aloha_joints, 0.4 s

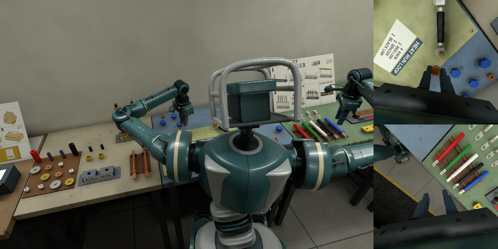R joints 145 80 -123 101 -77 108 -58, 373 -450 186, 1 0 -100, 98 -20 1, 33. L joints 96 58 -86 109 96 -97 10, 432 261 97, 1 0 -100, 66 75 0, 21. Torso joints 268. Base. Camera -497 92 822, 78 13 -62, 12 -99 -6
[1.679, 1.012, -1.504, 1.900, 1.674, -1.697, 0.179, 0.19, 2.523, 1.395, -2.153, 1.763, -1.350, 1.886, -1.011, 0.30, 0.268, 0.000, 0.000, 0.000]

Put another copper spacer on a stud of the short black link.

[1.693, 1.122, -1.514, 1.963, 1.688, -1.700, 0.145, 0.10, 2.523, 1.394, -2.152, 1.762, -1.349, 1.888, -1.011, 0.30, 0.267, 0.000, 0.000, 0.000]
